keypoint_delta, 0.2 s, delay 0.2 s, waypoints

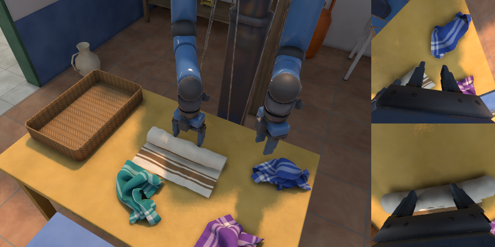R 24 755 651, 0 100 0, 88 0 -47, 85. L 254 658 542, 0 100 0, 28 0 -96, 41. Base. Camera 810, 1 72 69, 100 -2 0

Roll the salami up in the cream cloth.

R498501495501500501500500500 L500500499500500501501499502 B500499500
